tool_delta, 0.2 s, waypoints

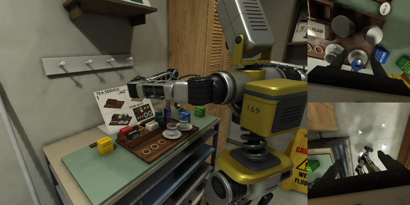R 638 304 962, 0 100 0, 81 0 -58, 110. L 105 340 934, 0 100 -1, 68 1 73, 70. Base. Camera 501, -1 31 95, 100 4 0

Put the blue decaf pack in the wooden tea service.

R500500500500500500500 L480598535500500504488 B500500500
